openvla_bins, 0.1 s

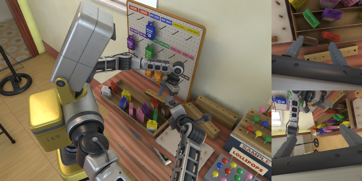R 157 80 837, -11 -28 95, 45 84 30, 110. L 162 46 1170, -29 78 56, -45 -63 64, 66. Base. Camera 1002, -1 -71 -70

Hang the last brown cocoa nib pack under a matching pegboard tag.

128 128 128 128 128 128 255 130 132 129 128 129 129 152 128 128 128
